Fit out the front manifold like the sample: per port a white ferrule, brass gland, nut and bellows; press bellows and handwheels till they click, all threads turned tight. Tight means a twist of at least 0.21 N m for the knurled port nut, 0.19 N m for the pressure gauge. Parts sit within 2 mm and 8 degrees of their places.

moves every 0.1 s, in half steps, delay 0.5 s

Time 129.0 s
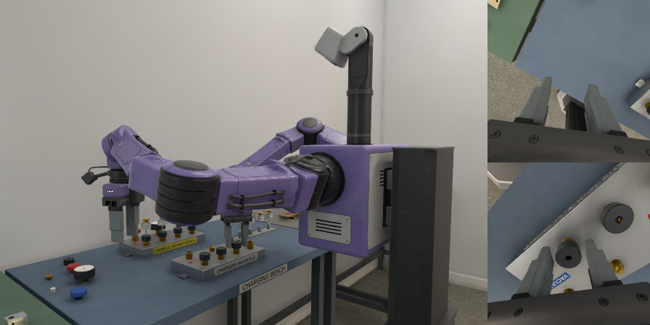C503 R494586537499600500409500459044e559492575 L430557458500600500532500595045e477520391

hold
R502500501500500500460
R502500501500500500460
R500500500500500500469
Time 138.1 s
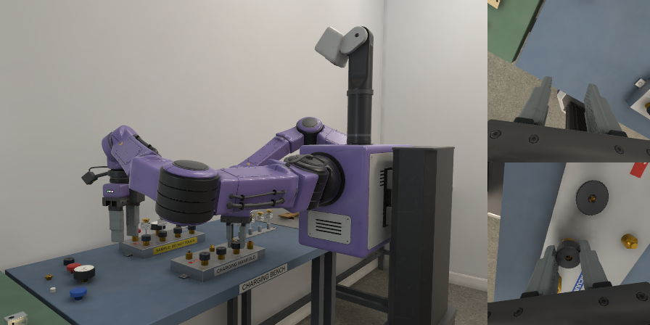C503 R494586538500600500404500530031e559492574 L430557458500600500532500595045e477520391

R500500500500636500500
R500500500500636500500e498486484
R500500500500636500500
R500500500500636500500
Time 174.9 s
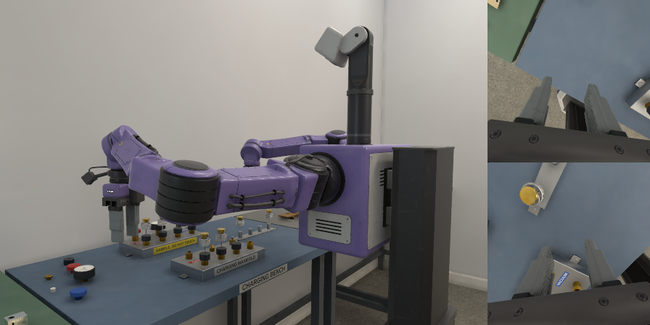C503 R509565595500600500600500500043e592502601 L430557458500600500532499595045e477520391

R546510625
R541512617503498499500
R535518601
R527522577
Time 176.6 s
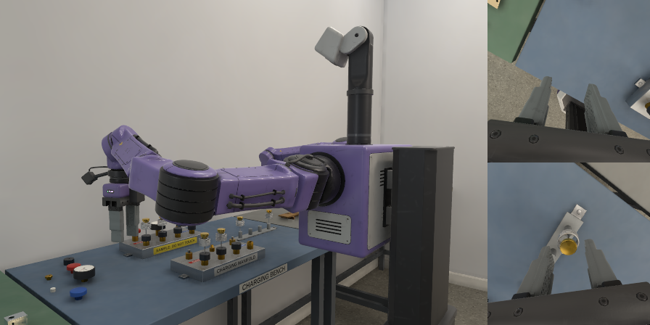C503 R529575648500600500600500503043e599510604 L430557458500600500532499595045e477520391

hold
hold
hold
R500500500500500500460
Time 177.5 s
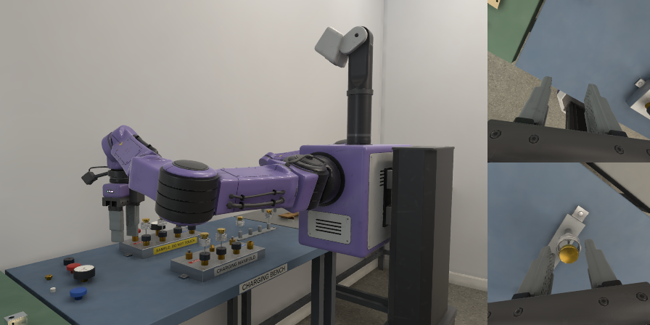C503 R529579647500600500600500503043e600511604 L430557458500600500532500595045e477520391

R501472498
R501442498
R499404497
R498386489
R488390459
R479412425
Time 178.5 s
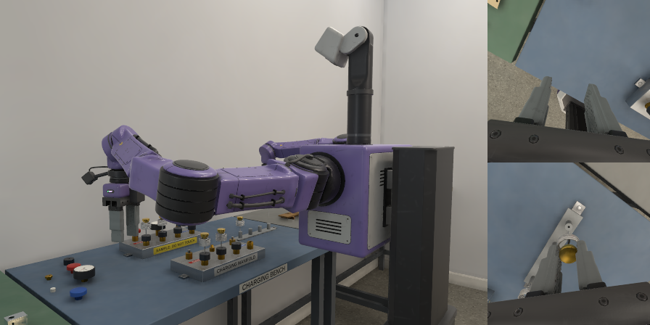C503 R528564646500600501600500503023e600506603 L430557458500600500532500595045e477520391

R459500360
R459502360
R459502360
R459502360
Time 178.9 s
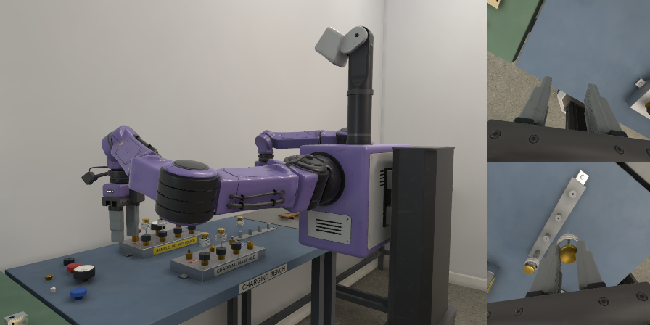C503 R523555629500600501600500503023e602499602 L430557458500600500532500595045e477520391

R459502360e449500486
R459500360
R461500361
R460500363
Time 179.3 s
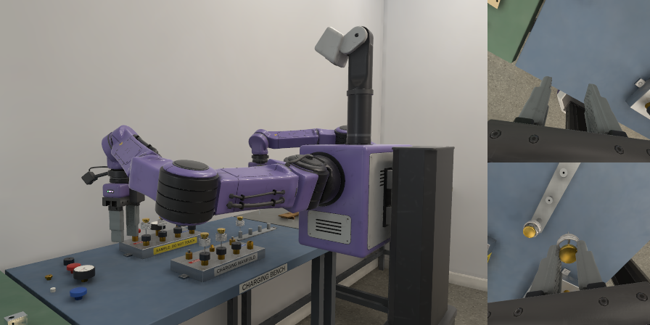C503 R515555603500600501600500503023e598497601 L430557458500600500532500595045e477520391

R461500361
R460500363
R460502363
R461502365
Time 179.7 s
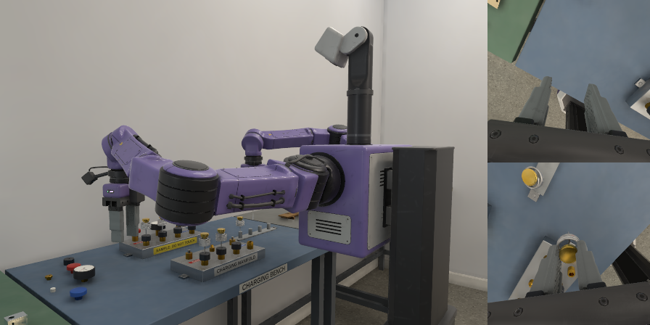C503 R508555583500600501600500503023e592497599 L430557458500600500532500595045e477520391

R465508380
R471518401
R481528433
R491532463
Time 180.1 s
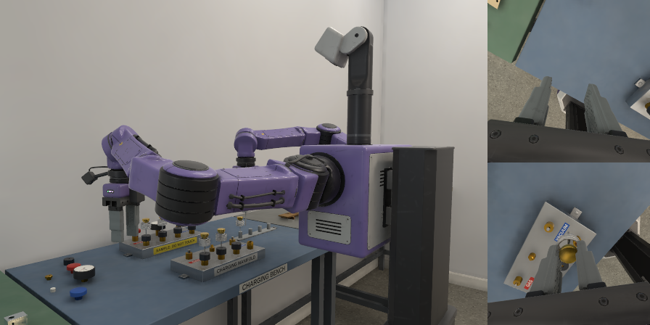C503 R501555560500600501600500503023e580496594 L430557458500600500532500595045e477520391

R497524486
R499514497
hold
hold
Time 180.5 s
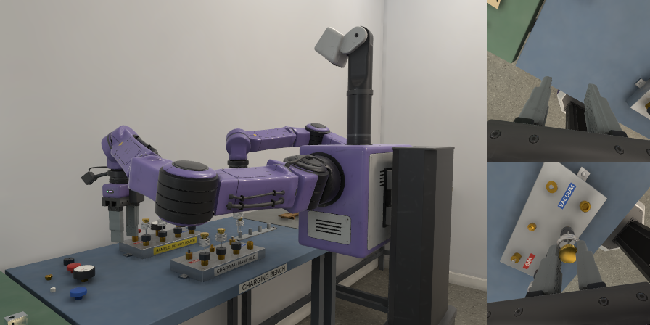C503 R495557540500600501600500503023e567496585 L430557458500600500532500595045e477520391

hold
hold
R502502501
R501506503
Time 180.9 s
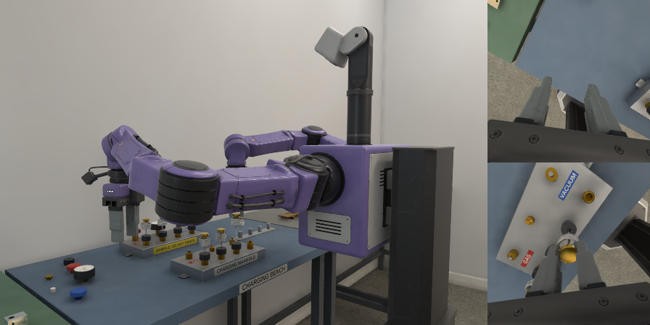C503 R494561537500600500600500503023e564499583 L430557458500600500532500595045e477520391

R501512503
R502514501
R502514501
R500514500
R500514500
R501516498
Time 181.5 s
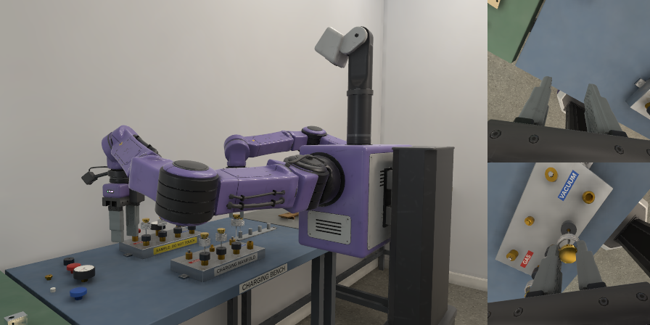C503 R494562538500600500600500503023e564499584 L430557458500600500532499595045e477520391

R501516498
R500514500
R500514500
R500514500
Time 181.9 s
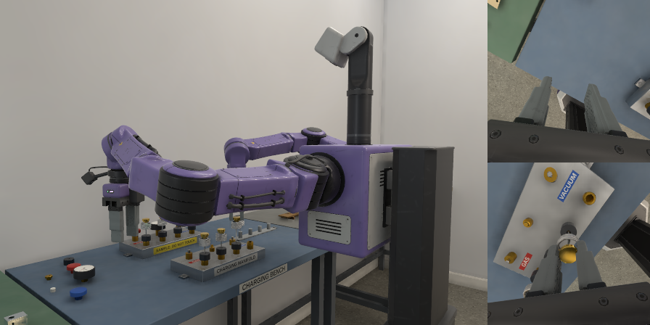C503 R494564538500600500600500503023e564500584 L430557458500600500532499595045e477520391

R500514500
R500514500
R498516499
R498516499
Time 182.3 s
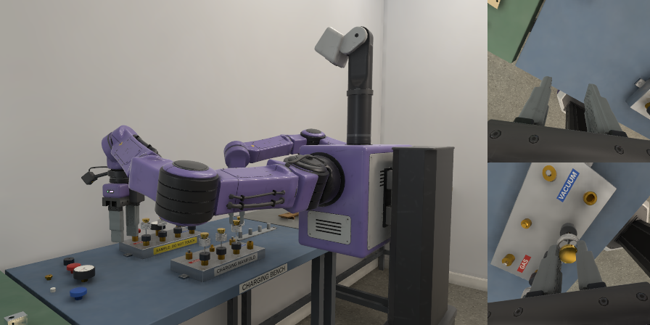C503 R494567538500600500600500503023e563501584 L430557458500600500532499595045e477520391

R500514500
R500518500
R500522500
R500526500
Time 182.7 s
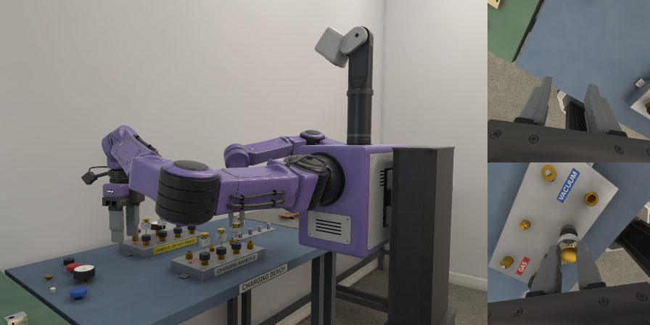C503 R494569537500600500600500503023e563503584 L430557458500600500532500595045e477520391

R497502501
hold
R497500501
hold
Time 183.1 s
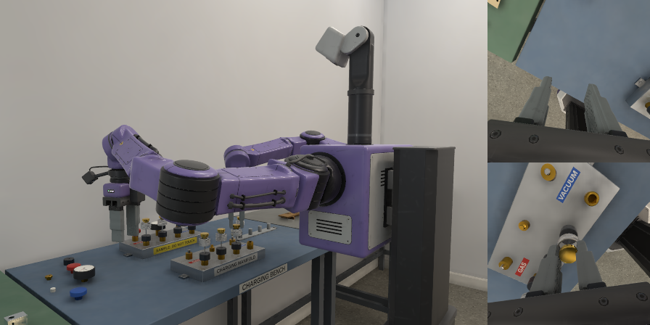C503 R494570537500600501600500503023e563503584 L430557458500600501532499595045e477520391

hold
hold
R500502500
hold
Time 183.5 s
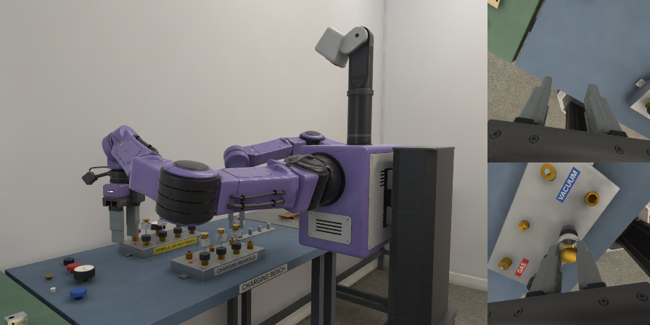C503 R494570537500600500600500503023e563503584 L430557458500600500532500595045e477520391

hold
R500502500500500500515
hold
hold
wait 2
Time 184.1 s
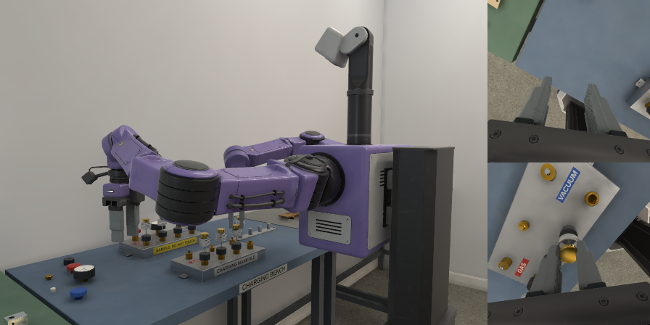C503 R494570537500600500600500503023e563503584 L430557458500600500532500595045e477520391

hold
R500496500
R503476502
R509454508
R532440528
R559442552
R583458575
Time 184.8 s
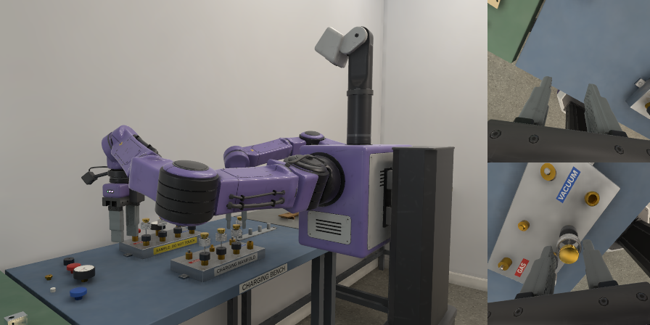C503 R494570537500600500600500503038e563503584 L430557458500600500532499595045e477520391

R595474585
R602486589498500499500
R604490590
R604494590
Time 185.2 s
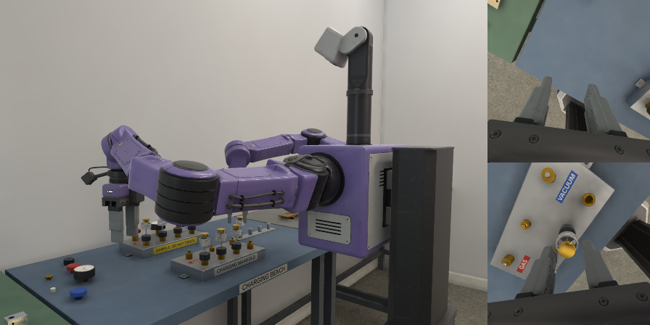C503 R496565539500600500600500503038e565500585 L430557458500600500532499595045e477520391

R605494591
R605494591
R604492593
R604492593
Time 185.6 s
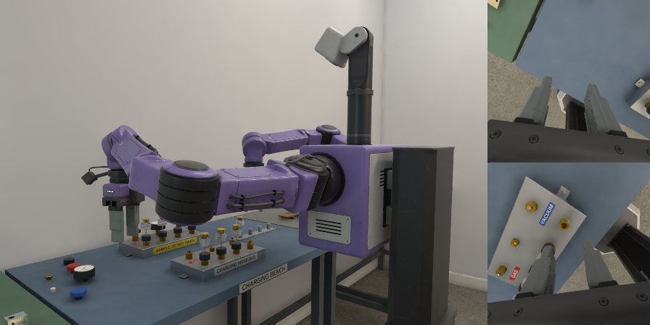C503 R510559552499600500600501503038e582497595 L430557458500600500532499595045e477520391

R604494590
R604494590
R604494590
R604494590
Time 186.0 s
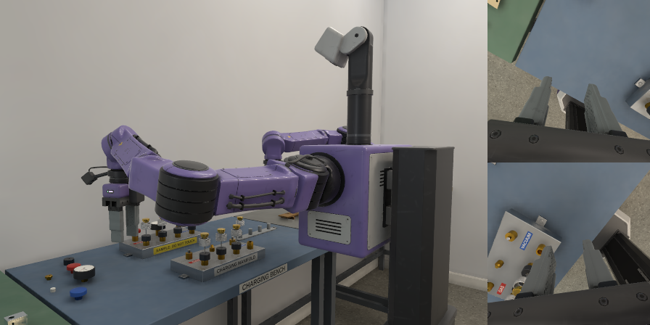C503 R528557566499600500600501503038e604498602 L430557458500600500532499595045e477520391

R600494588
R590498579
R575502565
R553512546
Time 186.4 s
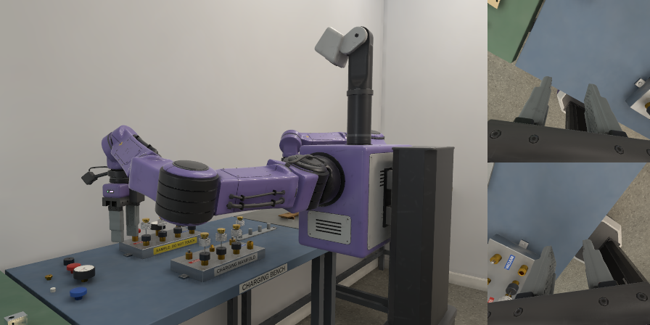C503 R545556581499600499600501503038e627503602 L430557458500600500532499595045e477520391

R535518530
R518516516
hold
hold
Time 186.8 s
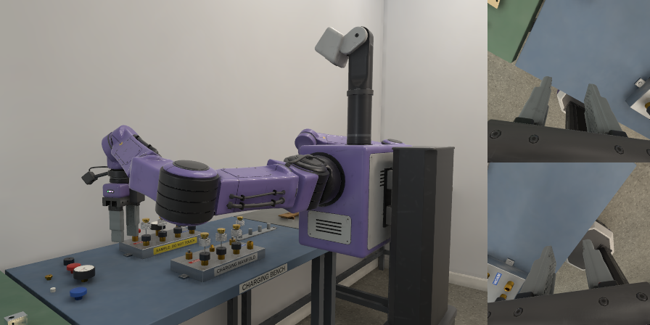C503 R563555597499600499600501503038e648514596 L430557458500600500532499595045e477520391

hold
hold
B504500497
B515500489
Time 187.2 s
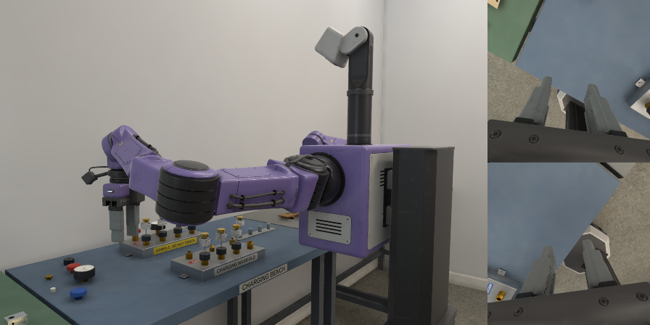C503 R569557602500600499600500503038e651518594 L430557458500600500532499595045e477520391

B531499477
B544499466
R492508512 L491504513 B553498460
R497506508 B555498459
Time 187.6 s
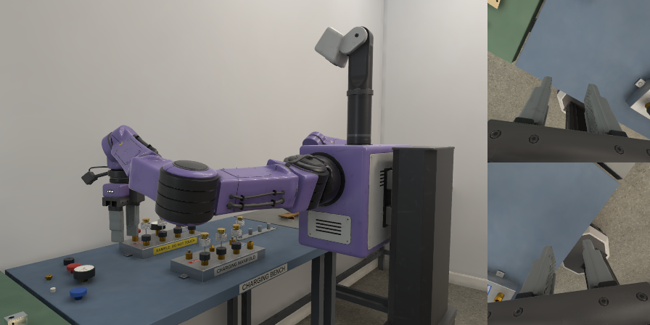C503 R569557602500600500600500503038e651518594 L430557459500600501532499595045e477520391

B552498462
B542499469
B529499479
B513500490
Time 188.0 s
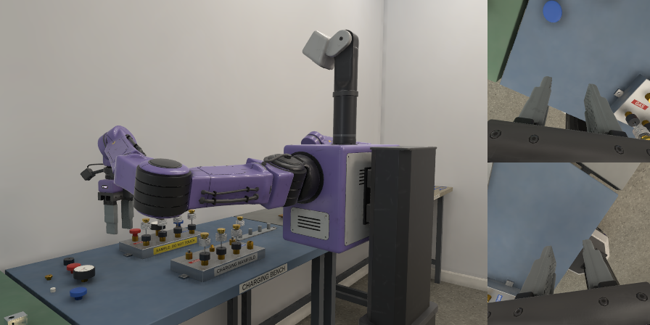C503 R568557612500600500600500496038e650518597 L419557479500600501539499592045e464520405

R503494492 L504498491
R503494492
hold
hold
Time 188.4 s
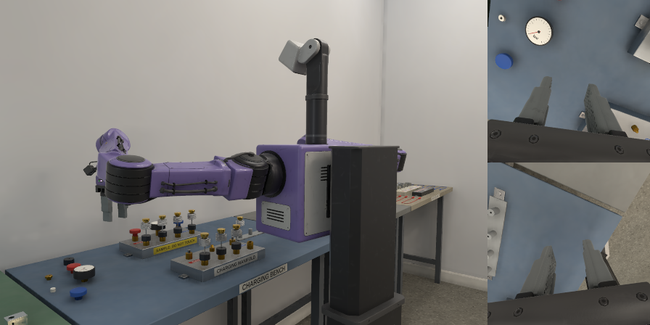C503 R568558629500600499599500485038e648518604 L405558513501600500549500587045e441520435

hold
hold
hold
hold
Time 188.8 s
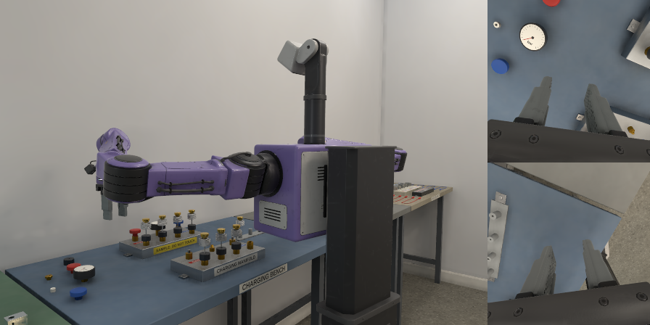C503 R569557629500600500599500484038e648518605 L405557514500600501549499587045e438520440

hold
hold
L485512486500492500485
L469524466500484500500
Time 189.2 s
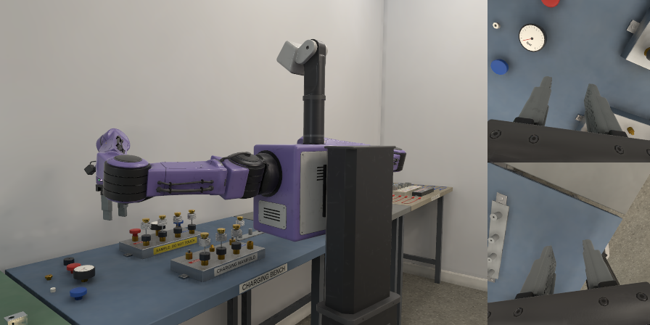C503 R568558629500600500599500484038e647518605 L404557515500600500550500587045e438520439

L449542443500478500500
L435554427500476500500
L426562419500476500500
L422566414499476502500
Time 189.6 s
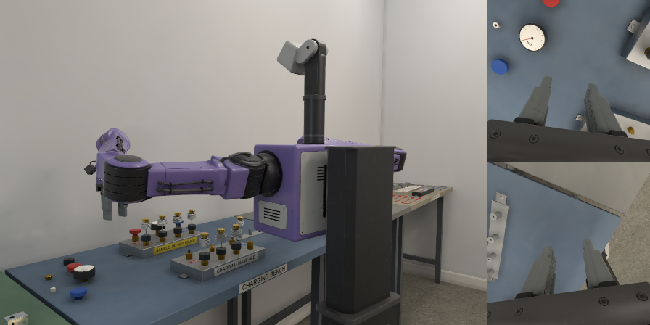C503 R568558629500600500599500484038e647518605 L404557515500600500549500587045e438520439

L420566413499474502500
L420566413499474502500
L425570416499476502500
L432576425499476502500
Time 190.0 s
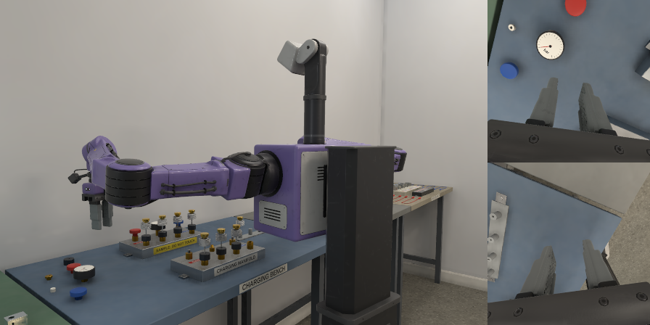C503 R568558629500600500599500484038e647518605 L396564506501600500539499592030e440521436

L450580444499476502500
L466578464499476502500
L483566482501476503500
L493550493501476503500
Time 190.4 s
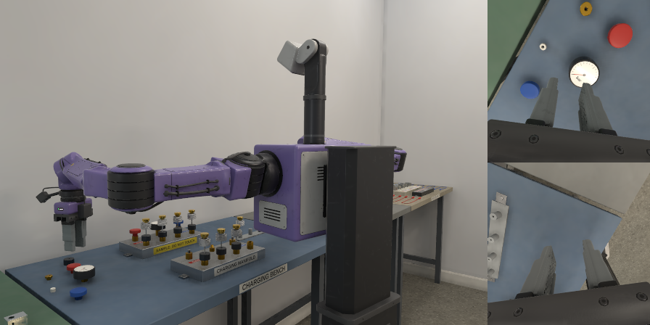C503 R568558629500600500599500484038e648518605 L382575491501600500524500597030e442523433

L498528499
L500512500500490500500
L500504500500496500500
hold
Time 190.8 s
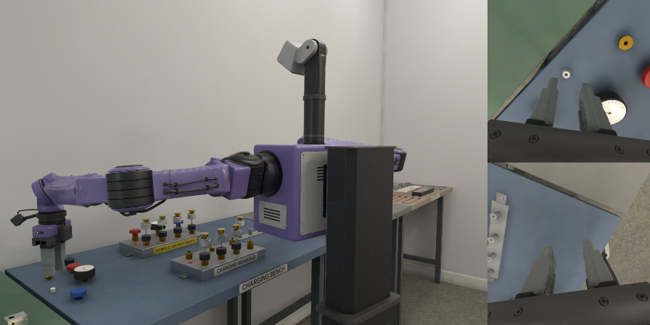C503 R568558629500600500599500484038e648518605 L374589483501600500511500599030e441524434

hold
hold
L503512499
L503522499
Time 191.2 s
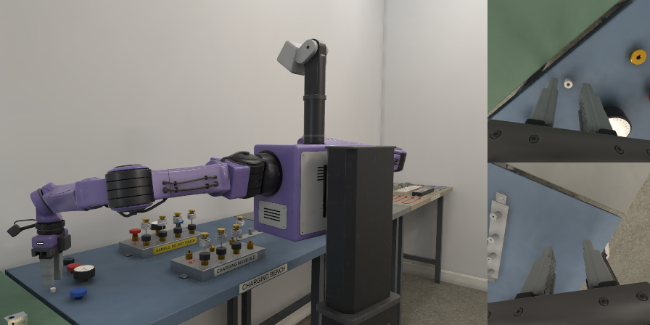C503 R568558629500600500599500484038e647518605 L373594482500600500501500600030e441524435

L503528499
L500524500
hold
hold
L502502501
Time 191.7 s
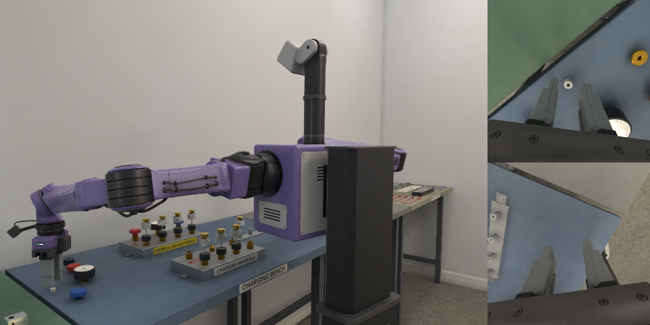C503 R568558629500600500599500484038e647518605 L373595482500600500501500600030e441524435

hold
hold
hold
L500500500500500500470
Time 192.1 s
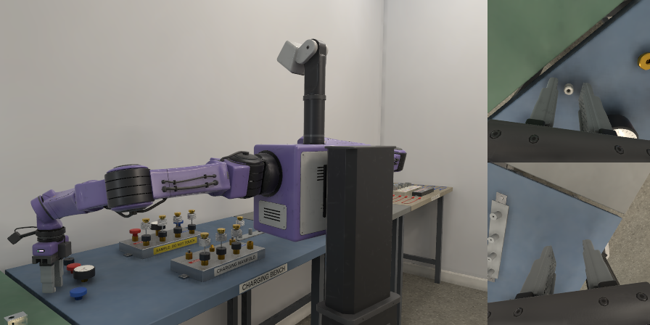C503 R568558629500600500599500484038e647518605 L374598482500600500501500600030e441524435

hold
hold
hold
hold
hold
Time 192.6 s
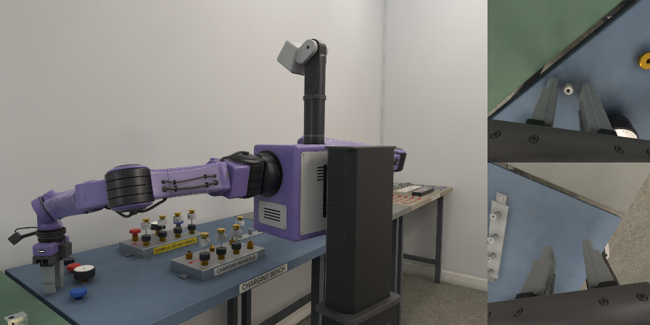C503 R568558629500600500599500484038e647518605 L374599482500600500501500600030e441524435

L502472501
L506444506
L524416522
L547408542
L570420564
L588440581
L601460591
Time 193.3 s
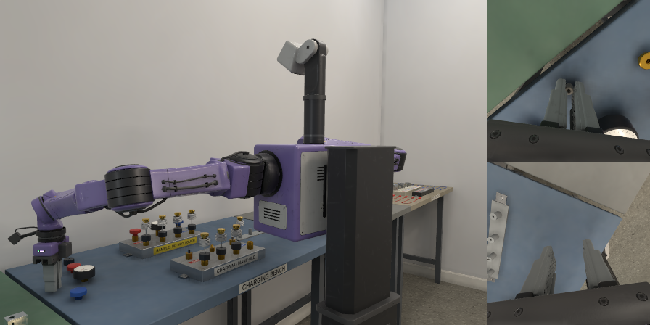C503 R568558629500600500599500484038e647518605 L374598482500600500501500600011e441524435

L606470594
L609474594
L612474591
L615476588
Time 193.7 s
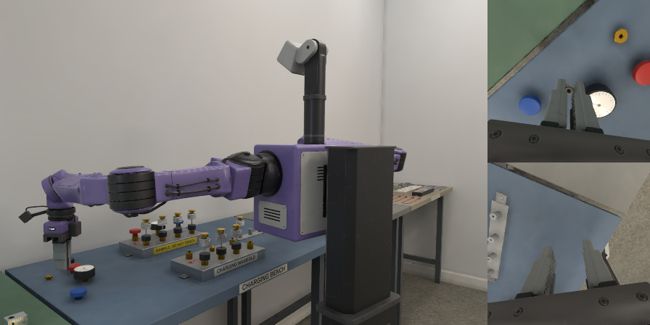C503 R568558629500600500599500484038e647518605 L380584488499600500501500600011e443524432

L617476587
L620476584
L622476581
L622476576
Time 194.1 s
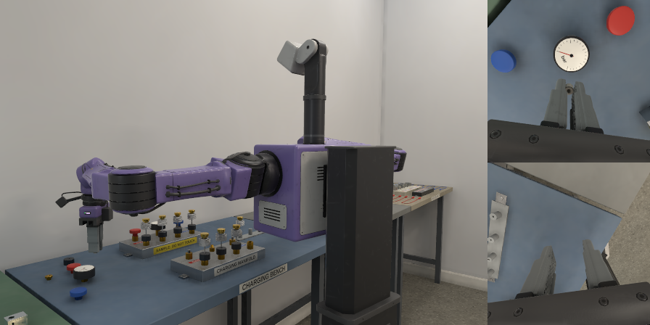C503 R568558629500600500599500484038e647518605 L397578503499600500501500600011e443524432

L627476572
L628476568
L631476563e466474571
L633476559e467472581
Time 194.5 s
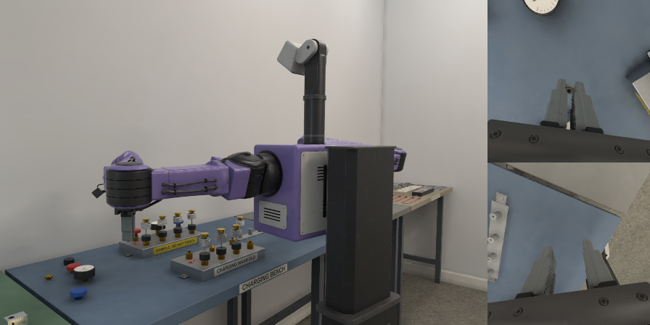C503 R568558629500600500599500484038e647518605 L419573518499600500501500600011e439522438

L635476556e469468589
L636476552e474462600
L638476548e479458607
L640476545
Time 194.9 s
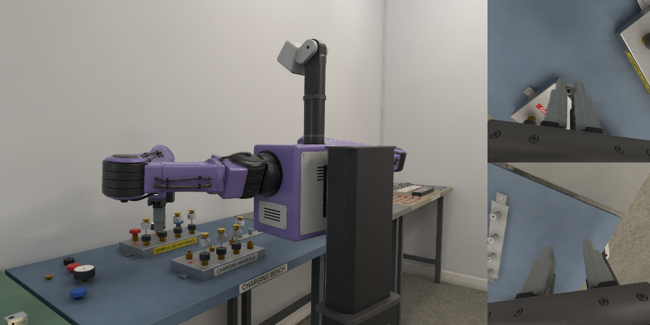C503 R568558629500600500599500484038e647518605 L437569529499600500501500600011e435518445

L639476542
L637490538
L635508534e516462631
L624540530e521486630
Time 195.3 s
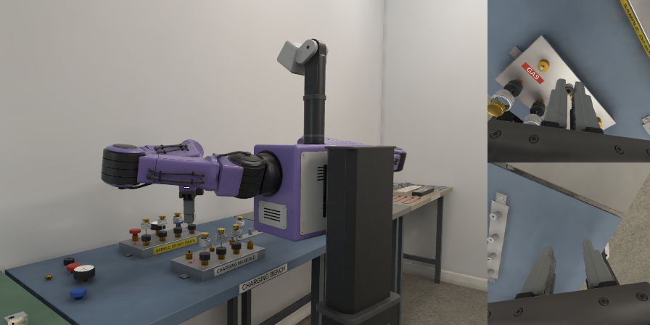C503 R568558629500600500599500484038e647518605 L458565538499600500501500600011e430513459

L610568525e523510624
L589584521e522524607
L568584515e520534587
L546570510e513534558
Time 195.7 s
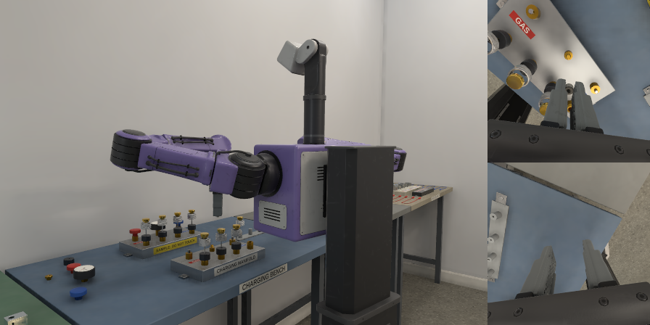C503 R568558629500600500599500484038e647518605 L481561545499600500501500600011e429504480

L527554506e506530535
L512534503
hold
hold
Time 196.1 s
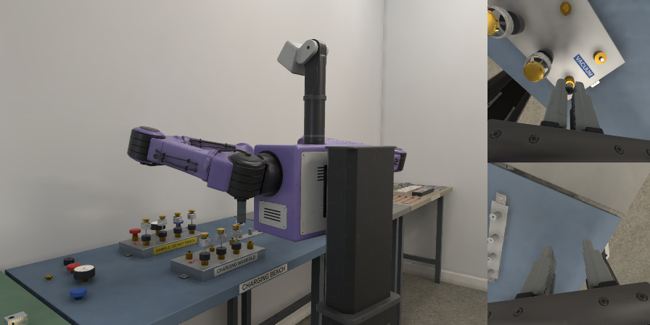C503 R569558629500600500599500484038e647518605 L500570549499600500501500600011e433503501

hold
L501500498
hold
L498504499
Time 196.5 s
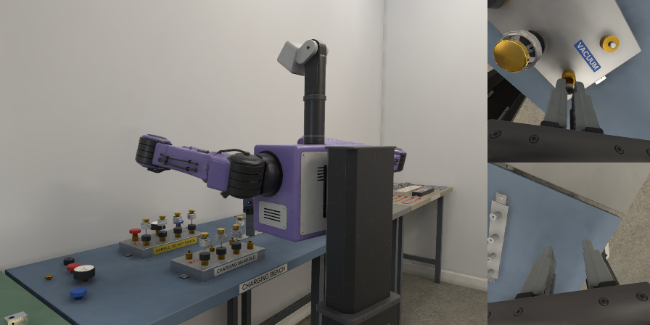C503 R568558629500600500599500484038e647518605 L506580550499600500501500600011e435508509

L498514499
L498522499
L498524499
L499520502
hold
L500504500
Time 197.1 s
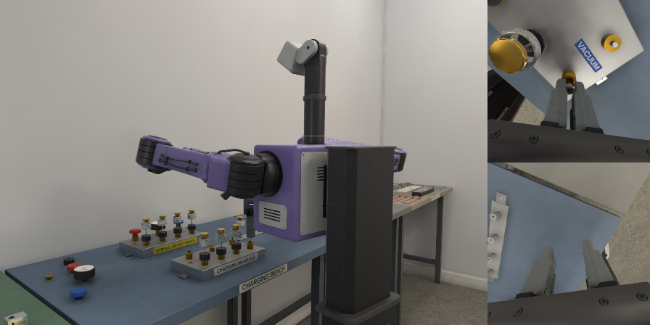C503 R568558629500600500599500484038e647518605 L506581550500600500501500600011e435508509

hold
hold
L500500500500500500527
hold
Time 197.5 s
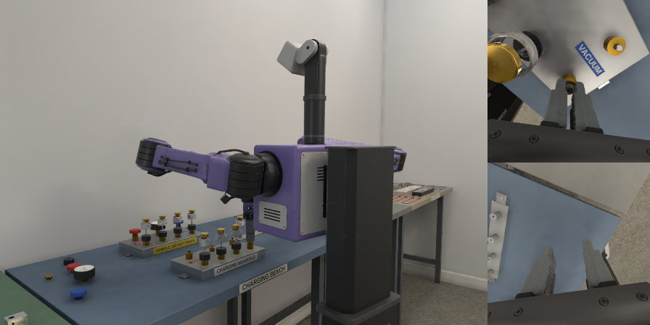C503 R568558629500600500599500484038e647518605 L505585550500600500501500600011e435510509

hold
hold
hold
hold
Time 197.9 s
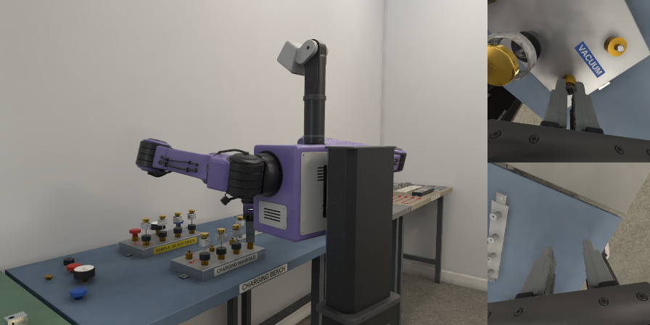C503 R568558629500600500599500484038e647518605 L506585550500600500501500600011e435511510

L500486500500498500500
L500460500500496500500e500480493
L498428499500492500500e499456480
L497396498500490500500e501440472
L478388493500490500500
L447394487498490499500
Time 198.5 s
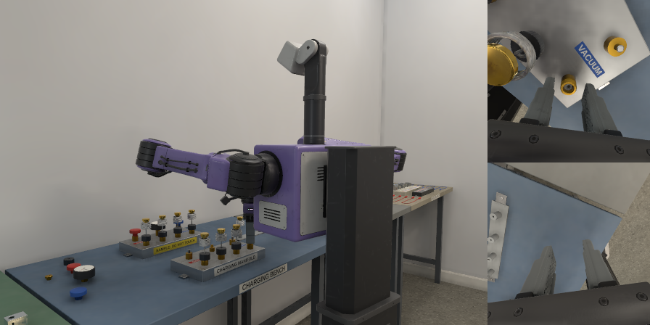C503 R568558629500600500599500484038e647518605 L506585551500600500501500600038e435511510

L414422478498490499500
L385454471498490499500e470510373
L370484466500490500500e472532366
L363504465499488502500e479548370
